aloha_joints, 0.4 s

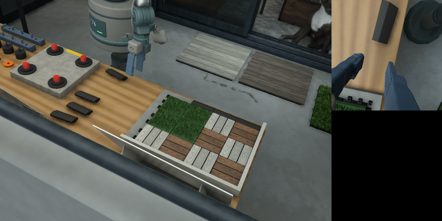R joints -65 41 114 -10 22 -27, 260 451 70, 8 2 -100, -98 -18 -8, 53. Torso joints 282. Base. Camera 1047 1315 919, -55 -47 -68, -71 70 8
[-1.131, 0.708, 1.992, -0.170, 0.392, -0.467, 0.58, 0.282, 0.000, 0.000, 0.000]

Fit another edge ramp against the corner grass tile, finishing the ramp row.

[-0.962, 0.660, 2.120, -0.013, 0.363, -0.749, 0.59, 0.282, 0.000, 0.000, 0.000]
